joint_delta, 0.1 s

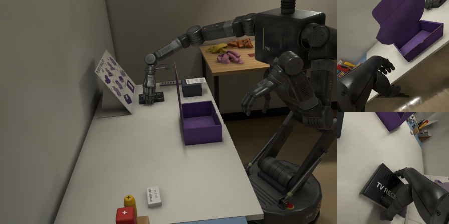R joints 74 56 -95 45 138 -57 -102, 548 -474 812, 19 -8 -98, 39 92 -1, 96, tips 15 -21 118, 21 113 121, 4 116 120, -13 116 117, -28 113 96. L joints 24 20 9 131 -135 113 173, 395 240 974, 4 -3 -100, -87 50 -5, 50, tips 14 -14 124, 21 -79 125, 4 -79 125, -13 -80 121, -27 -82 110. Torso joints 300. Base. Camera 1146 1067 1546, -37 -81 -45, -89 46 -10

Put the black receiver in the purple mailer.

Rt500508505i500488505m500491505r500491505l500492506 L500500500500500500500501i500499500m500500500r500500500l500501500 B500500500
